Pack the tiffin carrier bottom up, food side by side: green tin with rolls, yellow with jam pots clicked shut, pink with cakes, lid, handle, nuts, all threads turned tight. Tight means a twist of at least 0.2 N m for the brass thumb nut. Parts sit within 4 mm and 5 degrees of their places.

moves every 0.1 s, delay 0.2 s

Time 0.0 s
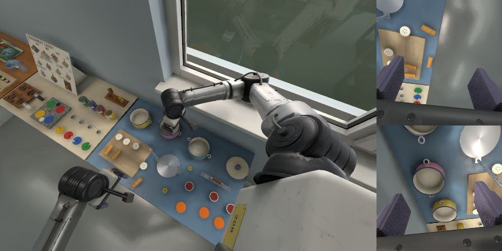C563 R485660332500600500453500412093e565617352 L433650261500600500452500412094e415610182 E438563

hold
R500497500 L500497500
R500491500e500491500 L500491500e500491500
R500482500e500482500 L500482500e500482500
R499475501e500476500 L499475500e500476500
R500472500e499476501 L500472500e499475500
R500474500e500477501 L500475500e499477500
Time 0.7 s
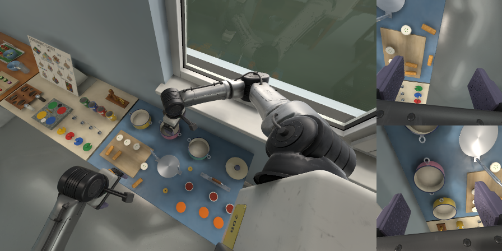C564 R488654331500600500453500412093e566612352 L435644260500600500453500412094e419605180 E438563

R500479500e500479500 L500479500e500479500
R500481500e500479500 L500481500e501480500
R500484500e501480499 L500484500e501481500
R500491500e501487499 L500491500e501487500
hold
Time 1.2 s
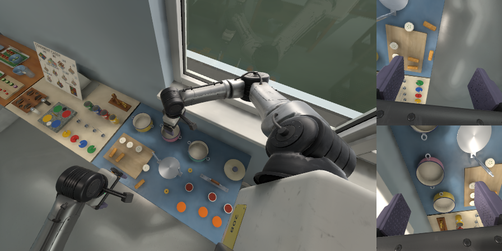C563 R484657332500600500452500412093e563615352 L431647262500600500452500412094e413608182 E438563

hold
hold
hold
R502507482500501500500 L503508489500502500460
R504515463500502500500 L507516477500503500460
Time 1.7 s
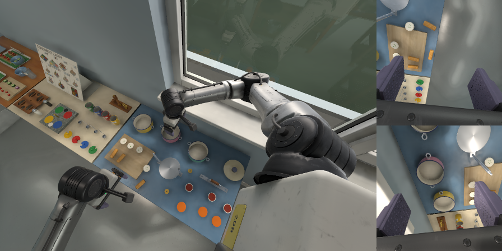C563 R487659331500600500452500412093e566617351 L433650261500600500452500412094e415610182 E438563

R506521448500503500500 L509521468500504500460
R506521447500504500500 L509521468500504500460
R506521447500503500500 L509523468500505500460
R506522446500503500500 L510524466500505500461
R506522445500503500500 L510524466500505500500
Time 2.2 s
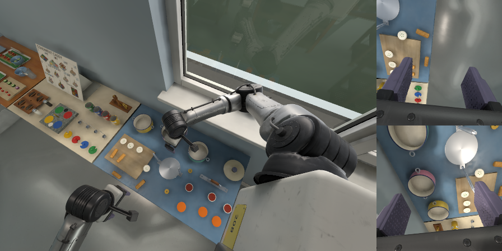C563 R485665308500600500448500415093e559625343 L434656247500600500446500416063e414610168 E438563

R506522445500503500500 L510523467500504500500
R506522446499504500500 L510523466500504500500
R506522446499504500500 L510523466500505500500
R506522446500503500500 L510524466500505500500
R507522446500503500500 L509523466500505500500
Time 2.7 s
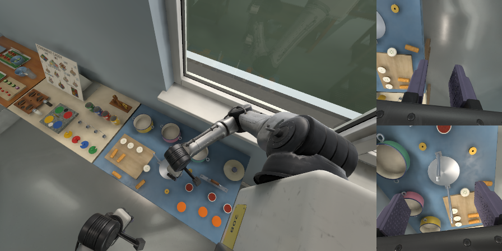C563 R492680280500600500442500419093e558645326 L442672229500600500439500421033e421617151 E438563

R510522447500503500500 L509523466500504500500e509498471
R515521448500504500500 L510523467500504500500
R523520452500504500500e509514468 L510524467500505500500
R532518456500504500500e517510473 L510524466500505499500
R540516463500503500500e526506479 L510523467500505500500
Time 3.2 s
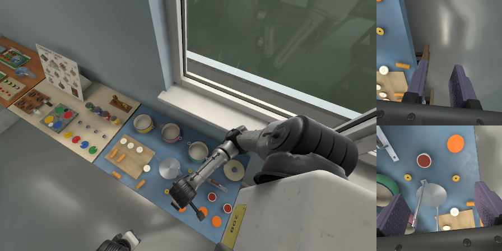C563 R497691255500600500437500422093e558654310 L447683214500600501433500426033e425618138 E438563

R546514468499503500500e533502483 L510523466500504500500
R552512475499504500500e538498489 L510524467500504500500
R555510479500504500500e540494493 L509524466500505500500
R555509481500503500500e539492494 L510523466500505500500
R554509481500503500500e538491494 L510523466500505500500
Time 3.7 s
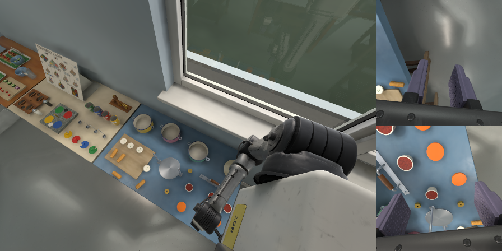C563 R523699237500600500432500427093e576656299 L452697194500600500426500432033e432616123 E438563

R554509481500503500500e536490494 L510523467500504500500
R555509481500503500500e535488494 L509523467500504500500
R555509481500503500500e533487494 L510523466500505500500
R555509481500504500500e531487493 L509523466500505500500
R555509481500504500500e529487493 L510523466500505500500
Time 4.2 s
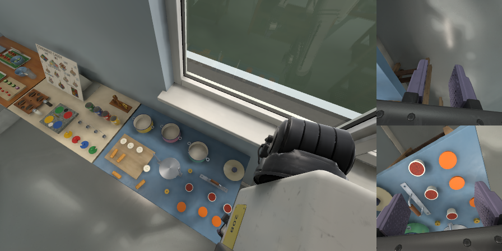C563 R551704226500600500428500431093e594650295 L457709177500600501421500439033e438614114 E438563

R555509481500503500500e528487491 L510523467500504500500
R555509481500503500500e526487490 L510523467500504500500
R556509481500503499500e524487489 L509524466500505500500
R555509481500503499500e521487488 L510524465500505500500
R554509481500503500500e520488487 L510523466500504500500
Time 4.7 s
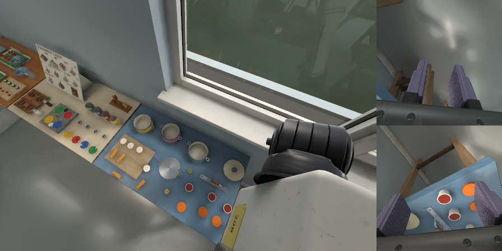C563 R580708216500600501424500435093e608643290 L462721159500600501416500446033e443614108 E438563

R554509481500504500500e518489486 L509521468500504500500
R553508482499504500500e517490484 L508520471500504500500
R547507484499503500500e513491485 L507518474500504500500
R538506487500502500500e510494486 L507515478500503500500
R521503492 L504509487
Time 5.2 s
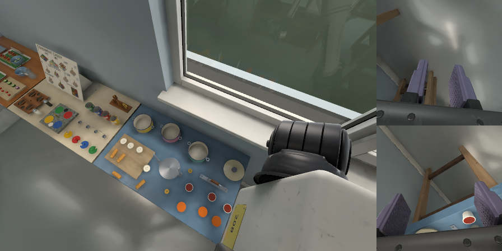C563 R607713207500600500420500440093e617638283 L467732143500600501412501452033e448616106 E438563

R507501497
hold
hold
hold
B500500496
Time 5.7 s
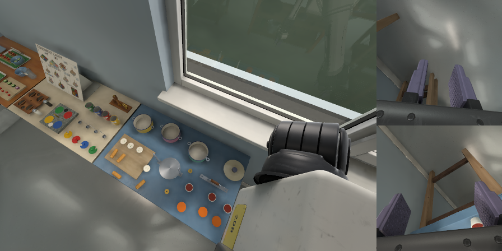C563 R613714205500600500419500441093e619637280 L468735140500600501412501453033e449616105 E438563

B501500489
B502500480
B503500472
B504500464
B504500456
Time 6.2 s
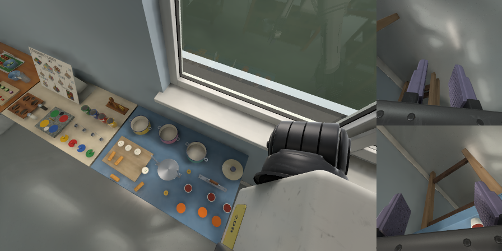C563 R609710204500600500418500443093e616633279 L463731142500600501411501455033e443613108 E438563

B505500449
B506501443
L500500500 B507502437
B508501431
B508501426
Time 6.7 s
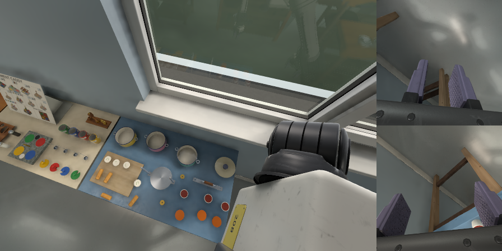C563 R609713202500600500417500444093e619636277 L462734143500600501410501457033e442616109 E438563

B508503422
B509504418
B510504415
B510504414
B509505413
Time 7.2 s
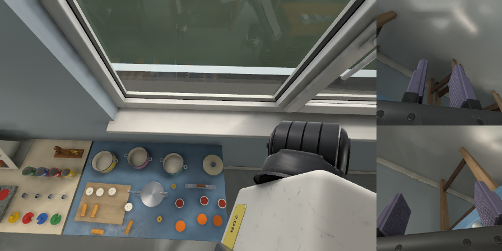C563 R606711198500600500415500447093e618634273 L457731144500600501408500460033e436613111 E438563

B508506413
B508506414
B508507415
B507507416
B506507420
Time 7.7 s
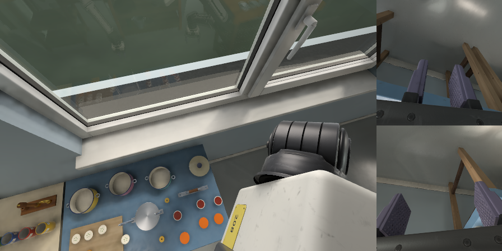C563 R609714202500600500418500443093e616638280 L463735141500600501410501456033e447617104 E438563

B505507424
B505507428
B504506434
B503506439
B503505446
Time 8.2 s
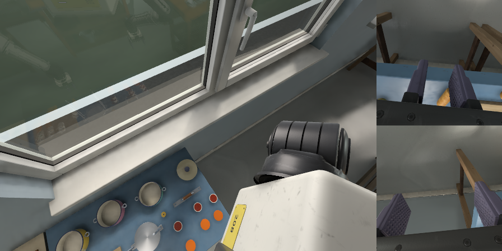C564 R610709201500600500417500444093e620632276 L463729142500600501410500457033e443611108 E438563

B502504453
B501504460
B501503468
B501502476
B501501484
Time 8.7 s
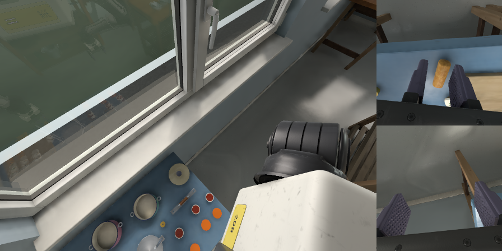C563 R611717204500600500419500441093e617640281 L466737140500600501411501454033e448619105 E438563

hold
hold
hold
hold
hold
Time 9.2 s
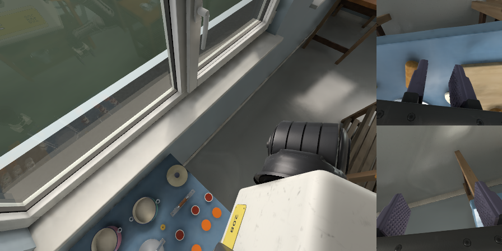C563 R612710208500600500420500440093e618633283 L468731142500600501412501453033e449612107 E438563

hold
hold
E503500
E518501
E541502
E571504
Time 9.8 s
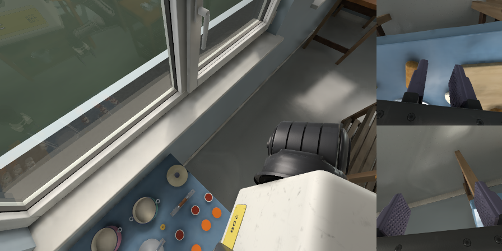C563 R612710208500600500420500441093e618633283 L467731142500600501412501453033e449612108 E439563

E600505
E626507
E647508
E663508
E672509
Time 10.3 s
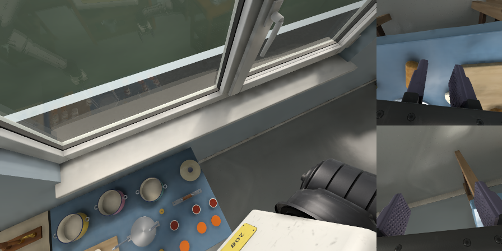C564 R591714168500600500404500473093e624638236 L433735158500600500401501487033e403617133 E464565

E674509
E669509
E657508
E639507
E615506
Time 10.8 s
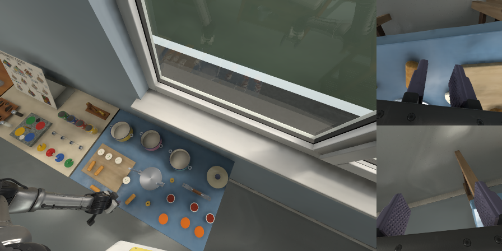C567 R503710123500600500418500557093e576633142 L395731239501600500427501569033e356612246 E515567

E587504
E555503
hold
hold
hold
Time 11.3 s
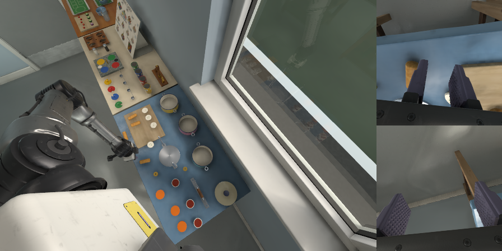C568 R443711137500600500465500594093e514635110 L420732294500600500479501598033e392614321 E546569

hold
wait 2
L513500489
L525500479500501500500
L530500474500501500500
L524500479
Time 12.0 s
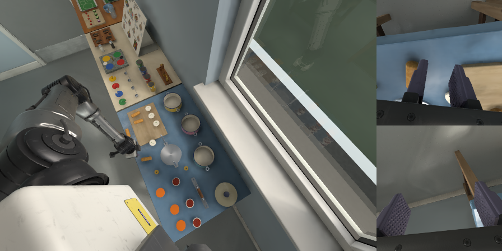C568 R439711139500600500469500595093e509634110 L423732296500600500483500599033e396615325 E546569

L513500488
L505500496500501500500
hold
hold
L506512502500499500500
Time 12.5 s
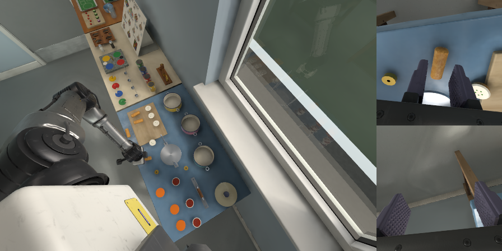C569 R439711139500600500469500595093e509634110 L434732287500600500485500599033e400620323 E546569

L511524503
L510528502500499500500e518519493
L504523501
L500514501
hold
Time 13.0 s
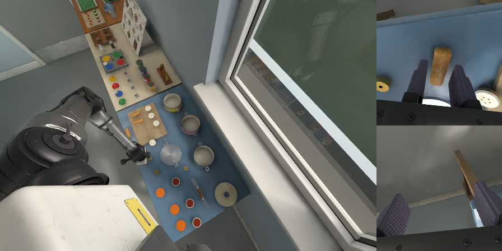C569 R439711139500600500469500595093e509634110 L437741288500600500483500599033e406627321 E546569

hold
L500499500500500500487
hold
hold
hold
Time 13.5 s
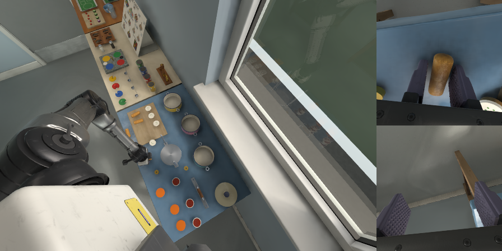C569 R439711139500600500469500595093e509635110 L437743288500600500483500599033e407628320 E546569

hold
hold
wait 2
L500482500
L502465498500499500500
L512463489501494500500
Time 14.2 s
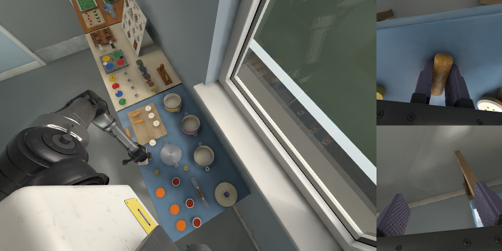C569 R439711139500600500469500595093e509635110 L437743288500600500483500599021e406627321 E546569

L525473476500489500500
L535485465500485500500e511516492
L539493463500482500500e518525486
L540498462500482500500e520529481
L539498461500482500500e520530477
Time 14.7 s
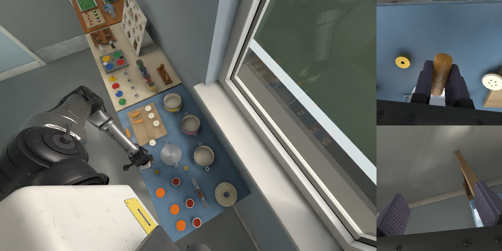C569 R439711139500600500469500595093e509635110 L447729278500600500467500594021e407628320 E546569

L539498461500482500500e521530474
L540497461500482500500e522529472
L540498462500482500500e524527470
L540498464500482500500e524525469
L540498472500481500500e524522471
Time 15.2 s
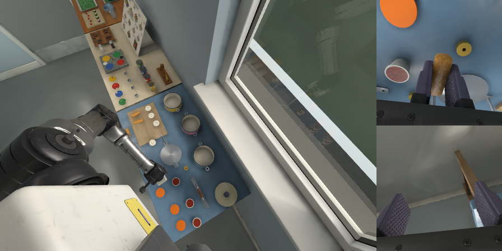C569 R439711139500600500469500595093e509634110 L468727258500600500438500579021e418643306 E546569

L540498480500481500500e523518474
L539498491500481500500e522513480
L539498501500481499500
L538499513500482499500
L538499523500482500500
